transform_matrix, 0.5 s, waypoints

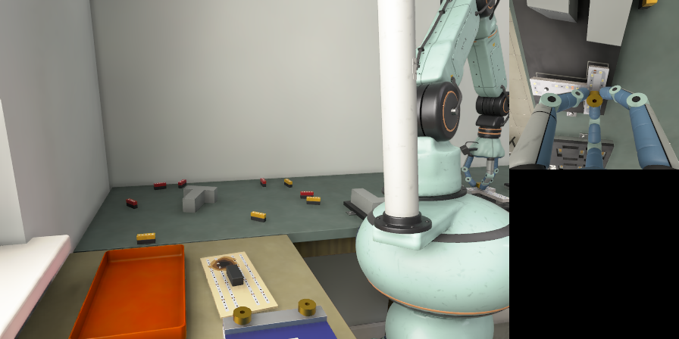R -41 -498 50, 0 0 -100, 57 -82 0, 19, tips 0 -17 146, 16 9 146, -15 10 146. Base. Camera -327 775 381, 70 -67 -25, -70 -72 0
matrix: 0.821 0.571 -0.001 -0.041 0.571 -0.821 0.000 -0.498 -0.001 -0.001 -1.000 0.050; gripper: 0.019; thumb: 0.000 -0.017 0.146; index: 0.016 0.009 0.146; middle: -0.015 0.010 0.146
base: 0.000 0.000 0.000

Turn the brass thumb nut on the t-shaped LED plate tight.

matrix: 0.848 -0.530 0.004 -0.040 -0.530 -0.848 -0.004 -0.498 0.006 0.001 -1.000 0.051; gripper: 0.004; thumb: 0.000 -0.005 0.141; index: 0.003 0.002 0.140; middle: -0.002 0.000 0.139
